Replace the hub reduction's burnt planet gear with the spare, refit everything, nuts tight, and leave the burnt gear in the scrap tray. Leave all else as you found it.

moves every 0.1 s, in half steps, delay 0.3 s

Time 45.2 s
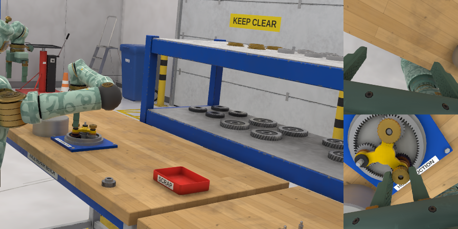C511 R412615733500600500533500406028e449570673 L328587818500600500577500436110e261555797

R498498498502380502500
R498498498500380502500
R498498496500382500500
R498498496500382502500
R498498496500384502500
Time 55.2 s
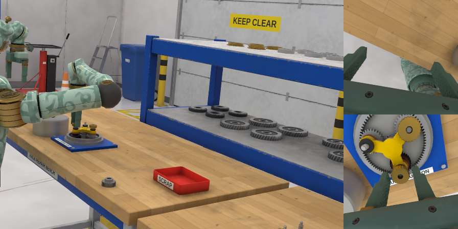C511 R411614733500600500517500401038e449571672 L328587818500600500577500436110e261555797

R500500500498522500500
hold
R500500498500492500500
R498500498500450500500
R498498498500406500500
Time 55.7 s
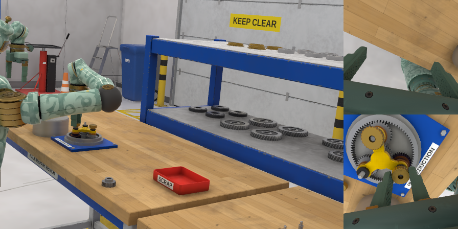C511 R411614733500600500476500403028e449574673 L327587818500600500577500436110e261555797

R500498498500386500500
R500498498500382500500
R500498498502384500500
R498498498502384500500
R498498498502382500500
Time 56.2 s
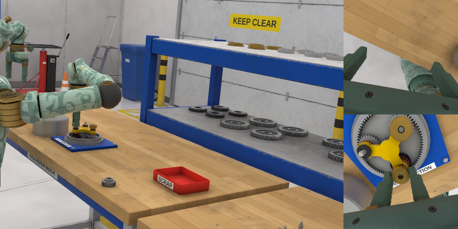C511 R411614733500600500563500422028e448569672 L328587818500600500577500436110e261555797

R498498498502382500500
R498498498500382500500
R498498498500382500500
R498498498500384502500
R498498498500384502500
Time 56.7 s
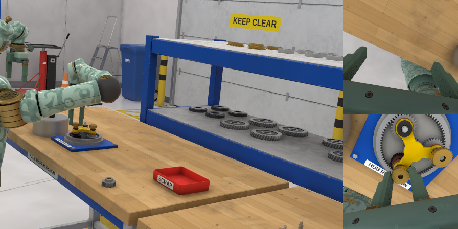C511 R411614733500600500599500513028e447564671 L328587818500600500577500436110e261555797

R498498498500384500500
R498498498500384500500
R498496498500382502500
R498496498500384500500
R498494498500384500500
